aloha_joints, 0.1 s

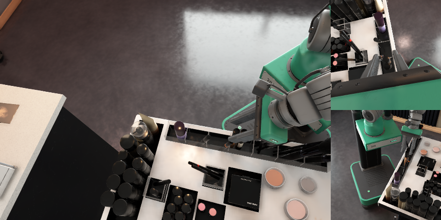R joints -39 -14 21 108 52 48 -142, 465 76 101, 39 -36 -85, -68 -73 0, 40. Torso joints 520. Camera 657 222 685, -10 -46 -88, -85 50 -16
[-0.685, -0.244, 0.359, 1.884, 0.899, 0.836, -2.481, 0.36, 0.520]

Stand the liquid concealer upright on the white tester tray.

[-0.686, -0.243, 0.360, 1.884, 0.899, 0.835, -2.478, 0.11, 0.520]
